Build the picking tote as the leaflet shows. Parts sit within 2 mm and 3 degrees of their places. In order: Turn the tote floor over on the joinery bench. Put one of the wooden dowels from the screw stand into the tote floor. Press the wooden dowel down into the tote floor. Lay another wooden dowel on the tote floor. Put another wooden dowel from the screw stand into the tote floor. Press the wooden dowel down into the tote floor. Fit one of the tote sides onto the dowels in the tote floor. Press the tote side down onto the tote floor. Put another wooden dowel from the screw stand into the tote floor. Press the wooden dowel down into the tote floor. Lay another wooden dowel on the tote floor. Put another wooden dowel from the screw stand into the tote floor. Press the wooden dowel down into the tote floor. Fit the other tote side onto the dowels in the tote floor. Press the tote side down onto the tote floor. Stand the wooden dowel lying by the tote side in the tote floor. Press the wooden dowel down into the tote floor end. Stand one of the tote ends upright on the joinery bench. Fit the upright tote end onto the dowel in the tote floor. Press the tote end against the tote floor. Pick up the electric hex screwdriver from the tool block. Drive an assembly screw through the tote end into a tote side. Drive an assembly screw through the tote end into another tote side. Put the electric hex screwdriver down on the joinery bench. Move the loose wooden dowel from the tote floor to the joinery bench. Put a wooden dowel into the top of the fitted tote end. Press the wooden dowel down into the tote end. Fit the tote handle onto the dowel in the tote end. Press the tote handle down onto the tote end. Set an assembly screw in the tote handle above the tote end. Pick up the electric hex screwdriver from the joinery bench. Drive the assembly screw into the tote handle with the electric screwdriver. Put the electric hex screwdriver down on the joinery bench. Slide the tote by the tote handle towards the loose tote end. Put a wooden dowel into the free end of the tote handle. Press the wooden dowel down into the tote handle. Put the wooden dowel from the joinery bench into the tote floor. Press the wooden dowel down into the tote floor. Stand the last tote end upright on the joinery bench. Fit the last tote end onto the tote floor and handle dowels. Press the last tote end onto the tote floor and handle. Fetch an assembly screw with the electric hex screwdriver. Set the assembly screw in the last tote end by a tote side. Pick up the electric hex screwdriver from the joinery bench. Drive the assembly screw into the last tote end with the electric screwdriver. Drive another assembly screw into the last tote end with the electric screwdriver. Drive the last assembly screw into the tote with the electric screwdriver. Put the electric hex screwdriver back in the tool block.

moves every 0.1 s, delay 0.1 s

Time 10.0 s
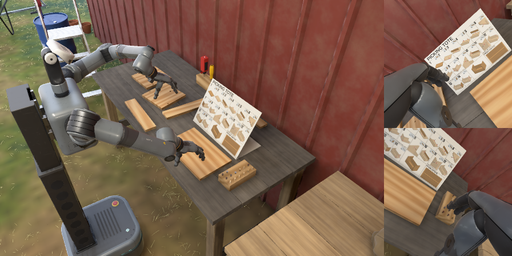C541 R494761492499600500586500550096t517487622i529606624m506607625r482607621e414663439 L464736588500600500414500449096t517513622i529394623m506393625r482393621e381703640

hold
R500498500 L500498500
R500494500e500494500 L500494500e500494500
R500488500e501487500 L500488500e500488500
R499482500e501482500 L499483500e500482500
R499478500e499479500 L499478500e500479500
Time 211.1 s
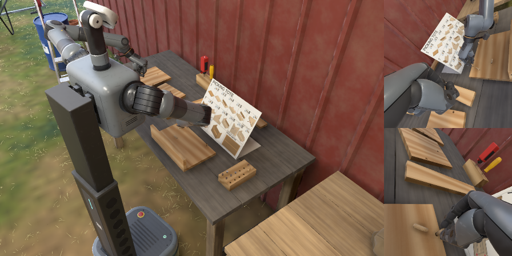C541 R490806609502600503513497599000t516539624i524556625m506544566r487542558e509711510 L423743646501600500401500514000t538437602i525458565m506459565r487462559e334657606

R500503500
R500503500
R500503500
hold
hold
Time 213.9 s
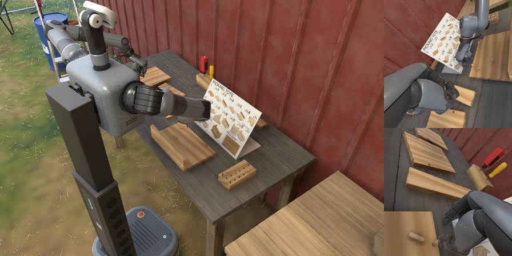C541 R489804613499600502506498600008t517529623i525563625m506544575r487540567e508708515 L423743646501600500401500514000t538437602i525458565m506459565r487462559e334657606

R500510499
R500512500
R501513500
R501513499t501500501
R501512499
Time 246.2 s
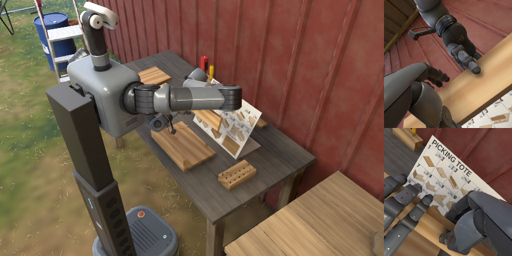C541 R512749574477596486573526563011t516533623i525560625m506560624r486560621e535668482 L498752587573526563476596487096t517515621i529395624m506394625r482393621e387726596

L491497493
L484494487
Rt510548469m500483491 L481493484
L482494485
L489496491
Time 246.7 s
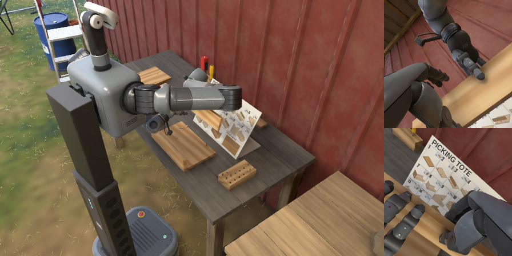C541 R512749574477596486573526563011t516533623i525560625m506560624r486560620e535668482 L492750583573527563476596487096t517513622i529394623m506394625r482393621e383727596

L496499497
hold
hold
hold
Lt518489503i501494497m500496499
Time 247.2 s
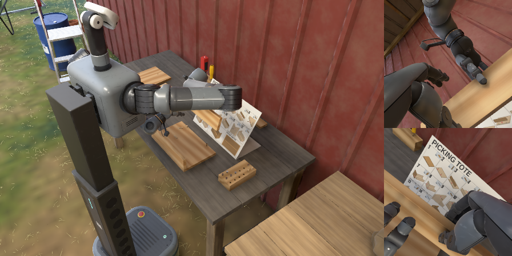C541 R512749574477596486573526563011t517532623i525560625m506560624r486559620e535668482 L489749580573527563476596487096t517513622i529394623m506394625r482393621e381727596

Lt546463498i502482491m500488497r499493497
Lt559433481i504468478m500474492r498484493
Lt539415461i504470477m500463482r498477488
Lt499420455r497475484
Lt481449470i501493492m500483487
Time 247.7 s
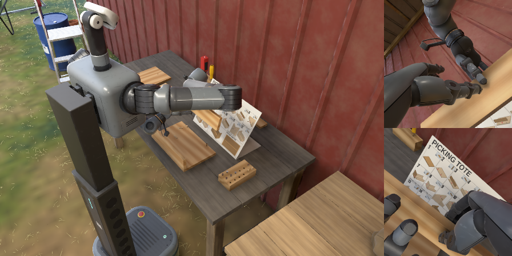C541 R512749574477596486573526563011t517532623i525560625m506560624r486559620e535668482 L489749580573526563476596487068t581450605i532367607m506366616r480377614e381727596

Lr499490491
Lt491495500i498517511m500506505
Lt497509511i493565513m500548522r502524514
Lt492521520i492592482m500596502r507577513
Lt480530522i495572450m500595459r508599475
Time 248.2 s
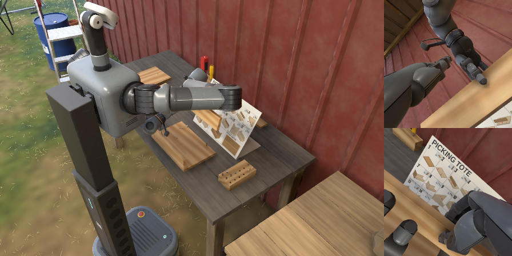C541 R512749574477596486573526563011t517532623i525560625m506560624r486559620e535668482 L489749580573526563476596487010t562402579i530387617m506365616r479365605e381727596

Lt477526515i498530454m500558443r505570446
Lt484516508m500516462r501526447
Lt494504501m500502488
Lt497502501i500500498m500500494r500500492
R502499502 L500499501499500501500i500500498m500499495e501496502
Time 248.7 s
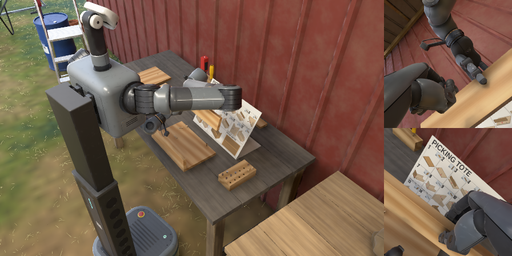C541 R512749574477596486573526563011t517532623i525560625m506560624r486559620e535668482 L489749580573526563476596487000t540433601i525458569m506461569r487462560e381727596

R511499513501500499500 L498499506495503505500t498502501
R521499526 L495499512490506508500i500500498
R526499535502500498500 L494498515488508510500
R528499537502501497500 L494498516487508510500i500500498
R524499533503501497500 L494498516487508510500t498500500i500500498
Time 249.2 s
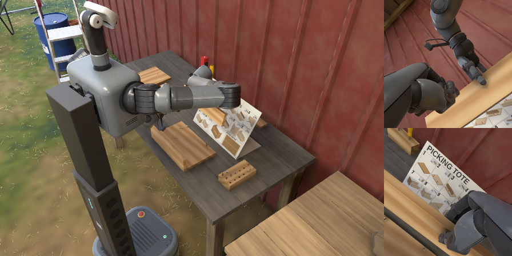C541 R520748584479597488573524564011t517532623i525560625m506560624r486559620e534669488 L488749584574542553465591478000t539436602i525458567m506460565r487462560e375721602

R519498529504500496500 L494498515488508510500
R511498522505501494500 L494500513488508510500i500500498
R503499516505501493500 L495502514487508510500
R497504508505501494500 L495505515487508510500e488471515
R493510502504501495500 L495508515488508510500
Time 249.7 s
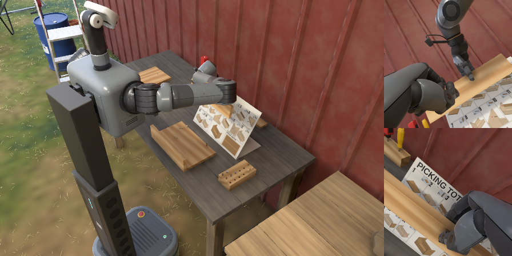C541 R529749598487599494576514564011t517532623i525560625m506560624r486559620e531672498 L485750592570565528444575464000t538437603i525457566m506460565r487462560e364707611

R490518496503500496500 L495510515488508510500
R486525492503500497500e499512497 L496512514487508510500t500499499
R481534488503500497500 L495515515487508510500
R480540485502500497500 L495517515488508510500i500500499
R480543483 L495520516488508511500
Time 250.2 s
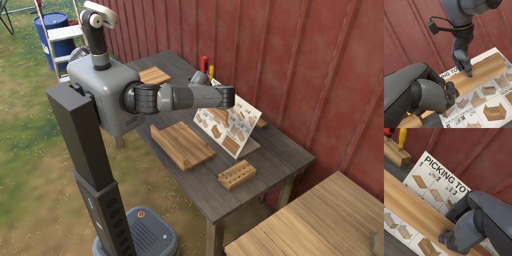C541 R523760596495600500577504564011t517532623i525560625m506560624r486559620e530679498 L482757599559581500426553459000t538437602i525457566m506460565r487462560e360695616

R481541484502501499500t508548470r500493497e494524496 L496522516488508511500
R482539483e494522496 L496524515487508510500
R482536484501500499500e493522496 L496525514487508510500t499499499i500501499
R483535484501500499500e492522496 L495525515488508511500
R484532486e491520497 L495522513489507510500
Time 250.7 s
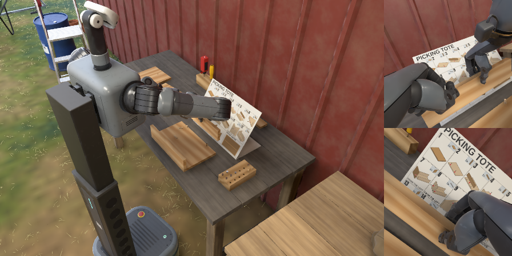C541 R513783587498600502578500563011t517532623i525560625m506559624r486558620e527693496 L479769606540587472412528461000t538437602i525457565m506460565r487462560e358699614

R490520491501500500500e495512498 L497514508493504506500e508507499
Re499504499 L499505502497502502500e504500502
L500500500e501498501
Le500499500
hold
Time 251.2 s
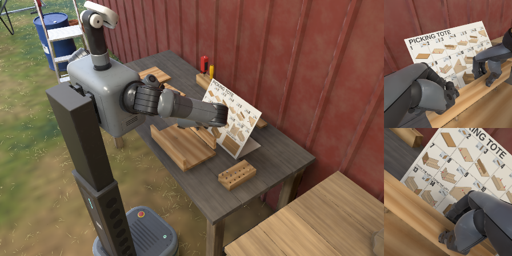C541 R508792583499600503578499563011t517532623i525560625m506559624r486558620e524699495 L477776610529587460407515465000t538437602i525458565m506460565r487462560e361703612

hold
R501501500
R501504500500499501500
R500505499
R500504499
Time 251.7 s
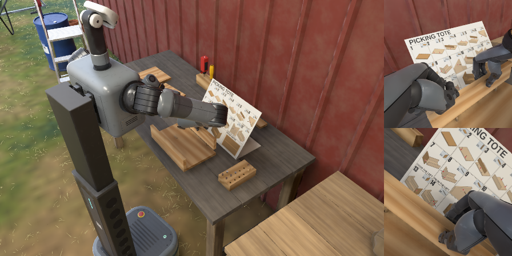C541 R508793583498600503577500564011t517532623i525560625m506559624r486558620e524699495 L477776610529587460407515465000t538437602i525458565m506460565r487462560e361703612

R499502499 Li500500499
R499501500
R500503500
R500505500
R500506499
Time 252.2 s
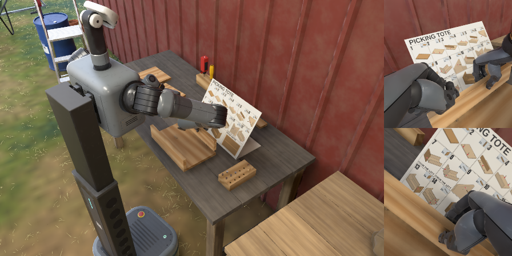C541 R508795583498600503577500564011t517532623i525560625m506559624r486558620e523701495 L477776610529587460407515465000t538437602i525457565m506460565r487462560e361703612

R499506499
R500506500 Li500501499
R500508500
R500508500
L501501501
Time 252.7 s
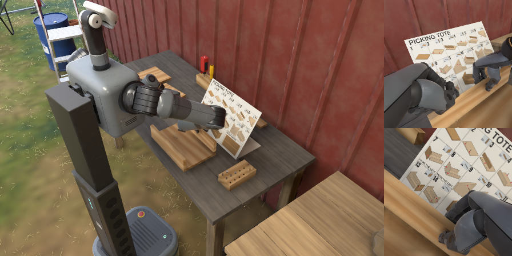C541 R508797583498600504577499564011t517532623i525560625m506559624r486558620e523702495 L477775609529587460407515465000t538437602i525458565m506460565r487462560e361703612

Li500500499
hold
R500506499t505538481i498475488m500488494r500495498 L502501500
R500504499t501514496i499491497m500496498r500498499 L508506496
R500499500500500500500t500499500i500501500m500501500r500501500 L515512492
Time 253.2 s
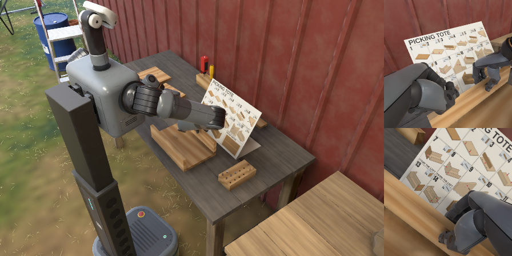C541 R508797583498600504577499564011t517532623i525560625m506559624r486558620e523702495 L477775609529587460407515465000t538437602i525457565m506460565r487462560e361703612

R500488500t500499500i500501500m500501500r500501500 L519514489
R500477499t500499500i500501500m500501500r500502500e509485496 L519512488
R501474497503498501500t500499500i500502500m500502500r500502500e511483491 L516512487
R501479494506497503500t500496500i501505500m500505500r499506500 L516512487501500500500
R502484492509495505500t500492500i501509500m500510500r499510501 L517513486
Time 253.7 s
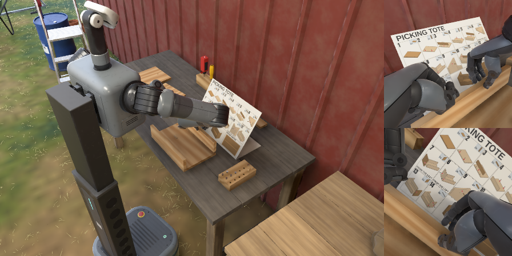C541 R508790583497600505576499565017t517529623i525562625m506562624r486561620e526697493 L486782604529587460407515465000t537437602i525457565m506460565r487462560e370708611

R503487490512493507500t500494500m500508500 L518512488
R503488489514493508500 L511508493
R502489489512493507500i500501500 L503502497
R500494493507495504500r500501500
R499498499 L498499501
